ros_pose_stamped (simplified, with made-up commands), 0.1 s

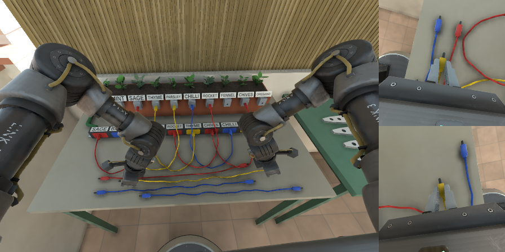R 394 -367 47, 0 -48 -88, -100 1 0, 13. L 404 217 47, 1 48 -88, 100 -2 0, 14. Base. Camera 129 -8 649, 66 -6 -75, -10 -100 0
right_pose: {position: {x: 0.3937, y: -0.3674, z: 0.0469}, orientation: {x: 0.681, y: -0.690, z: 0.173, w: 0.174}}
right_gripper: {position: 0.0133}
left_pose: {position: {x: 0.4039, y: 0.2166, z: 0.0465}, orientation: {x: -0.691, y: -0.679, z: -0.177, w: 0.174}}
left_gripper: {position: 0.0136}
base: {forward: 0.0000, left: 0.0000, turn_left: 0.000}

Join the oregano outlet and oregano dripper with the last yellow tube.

right_pose: {position: {x: 0.3933, y: -0.3608, z: 0.0965}, orientation: {x: 0.681, y: -0.690, z: 0.173, w: 0.175}}
right_gripper: {position: 0.0003}
left_pose: {position: {x: 0.4037, y: 0.2110, z: 0.0961}, orientation: {x: -0.691, y: -0.679, z: -0.177, w: 0.175}}
left_gripper: {position: 0.0001}
base: {forward: -0.0001, left: 0.0000, turn_left: 0.000}
